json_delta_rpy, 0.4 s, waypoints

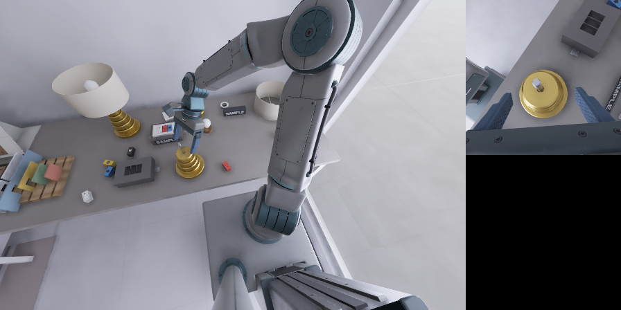R 378 245 160, -31 41 -86, 80 59 0, 92. Base. Head -12 59. Camera -10 136 656, 51 -11 -85, -21 -98 0

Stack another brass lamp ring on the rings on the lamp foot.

{"arm": {"position": {"x": 140.5, "y": -33.6, "z": -9.3}, "rotation": {"roll": 0.0, "pitch": 0.1, "yaw": -15.1}, "grip": 0.73}, "base": {"forward": 0.1, "left": 0.0, "turn_left": 0.0}, "head": {"pan": -0.1, "tilt": -0.2}}
